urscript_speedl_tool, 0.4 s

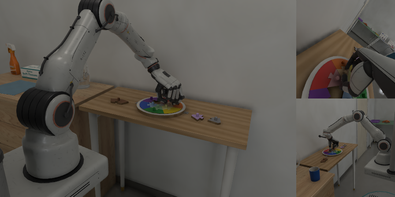R 120 449 1117, 2 100 0, 90 -2 -43, 10, tips 24 44 154, 25 88 157, 10 61 96, -14 59 84, -31 58 75. Base. Camera 469, 1 35 94, 100 -2 0

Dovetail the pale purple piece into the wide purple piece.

speedl(in_tool([-0.003, 0.010, -0.059, 0.00, 0.00, -0.01]), a=5)
rq_move(237)
set_thumb([0.000, 0.000, 0.000])
set_index([0.000, 0.000, 0.000])
set_middle([-0.001, 0.002, 0.010])
set_ring([0.000, -0.001, 0.012])
set_little([0.000, -0.002, 0.008])
set_base([0.000, 0.000, 0.000])
